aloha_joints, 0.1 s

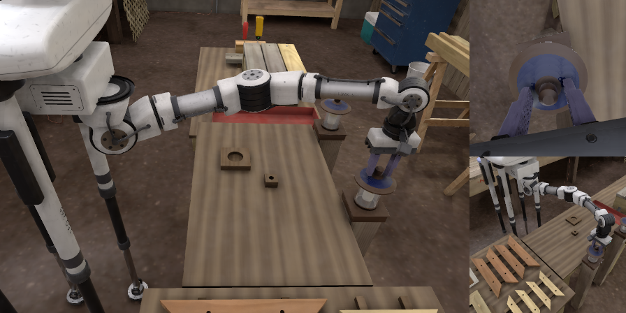R joints -18 101 88 43 -96 -99 66, 922 -49 167, 0 0 -100, -100 3 0, 40. Torso joints 601. Base. Camera 481 -675 720, 7 77 -63, 100 -5 5
[-0.309, 1.758, 1.538, 0.745, -1.679, -1.729, 1.152, 0.36, 0.601, 0.000, 0.000, 0.000]

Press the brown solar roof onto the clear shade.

[-0.296, 1.778, 1.526, 0.718, -1.679, -1.755, 1.163, 0.36, 0.601, 0.000, 0.000, 0.000]
